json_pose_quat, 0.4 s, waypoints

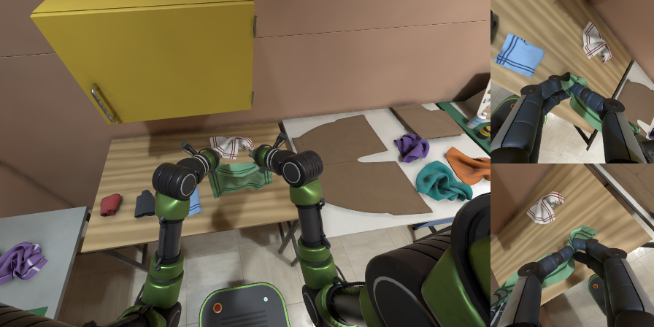R 513 -133 1073, 53 -3 -85, -49 -82 -28, 0, tips 0 -7 142, 12 8 144, -12 9 144. L 523 45 1075, 53 -2 -85, 48 -82 32, 0, tips 0 5 143, 12 -6 145, -12 -6 145. Base. Head -9 54. Camera 105 -11 1654, 57 -9 -81, -15 -99 0
{"right": {"position": [0.513, -0.133, 1.073], "rotation": [0.069, -0.917, 0.289, -0.266], "gripper": 0.000, "thumb": [0.000, -0.007, 0.142], "index": [0.012, 0.008, 0.144], "middle": [-0.012, 0.009, 0.144]}, "left": {"position": [0.523, 0.045, 1.075], "rotation": [0.095, 0.917, 0.288, 0.260], "gripper": 0.000, "thumb": [0.000, 0.005, 0.143], "index": [0.012, -0.006, 0.145], "middle": [-0.012, -0.006, 0.145]}, "base": [0.000, 0.000, 0.000], "head": [-0.152, 0.951]}

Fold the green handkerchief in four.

{"right": {"thumb": [0.000, -0.001, 0.140], "index": [0.012, 0.003, 0.142], "middle": [-0.012, 0.004, 0.142]}, "left": {"thumb": [0.000, 0.000, 0.141], "index": [0.012, -0.002, 0.143], "middle": [-0.012, -0.002, 0.143]}, "head": [-0.152, 0.949]}
